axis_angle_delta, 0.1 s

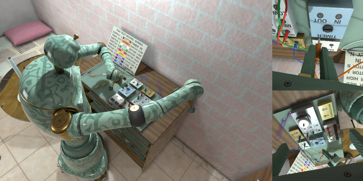R 594 -182 1177, -18 34 -92, -89 -46 1, 110. L 428 178 961, 50 21 -84, -35 94 2, 10. Base. Camera 207 -653 1948, 22 60 -77, 96 -26 7

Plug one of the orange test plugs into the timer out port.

right position: 0.0 0.0 0.0
left position: -0.1 -0.4 -3.7; rotation: 0.34 -0.92 -0.21 5.9; gripper: 0.0
base: 0.0 0.0 0.0
